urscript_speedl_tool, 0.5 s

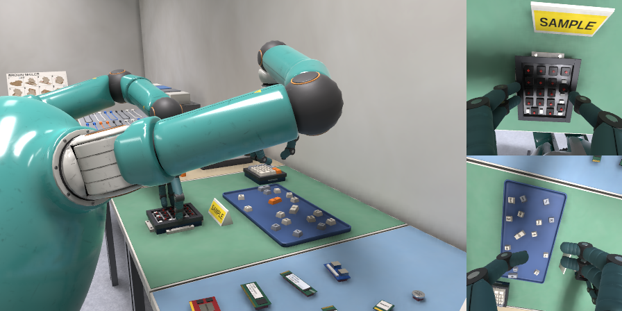R 89 259 903, 0 100 0, -78 0 -62, 44, tips 0 -31 130, 12 30 131, -12 31 131. L -157 377 925, 0 100 1, 40 1 -92, 75, tips 0 47 146, 12 -45 146, -12 -45 146. Base. Camera 417, -1 26 97, 100 3 0

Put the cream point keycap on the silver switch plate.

speedl(in_tool([-0.112, -0.012, 0.119, 0.00, 0.01, 1.95]), a=5) # right
rq_move(187) # right
set_thumb([0.000, 0.011, -0.004]) # right
set_index([0.000, -0.006, -0.002]) # right
set_middle([0.000, -0.006, -0.002]) # right
speedl(in_tool([0.002, -0.026, -0.114, 0.00, 0.00, 0.00]), a=5) # left
rq_move(55) # left
set_thumb([0.000, 0.024, -0.003]) # left
set_index([0.000, -0.025, -0.001]) # left
set_middle([0.000, -0.025, 0.001]) # left
set_base([0.000, 0.000, 0.000])
